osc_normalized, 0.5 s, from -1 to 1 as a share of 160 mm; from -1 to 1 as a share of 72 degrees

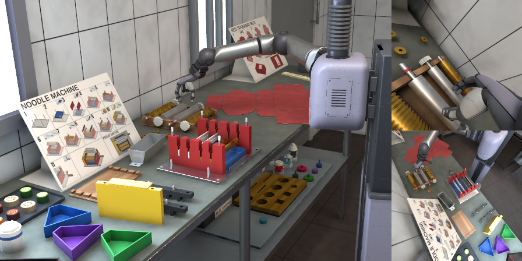R 605 -358 94, -1 0 -100, 95 -31 -1, 38, tips 12 14 105, 20 64 105, 6 65 106, -8 34 55. Base. Camera 138 1608 714, 20 -92 -35, -98 -20 -3

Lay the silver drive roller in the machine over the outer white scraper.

[-0.005, -0.002, -0.247, 0.002, -0.007, 0.000, 0.05, 0.000, 0.000, 0.000, 0.000, 0.000, 0.000, 0.000, 0.000, 0.000, 0.000, 0.000, 0.000, 0.000, 0.000, 0.000]
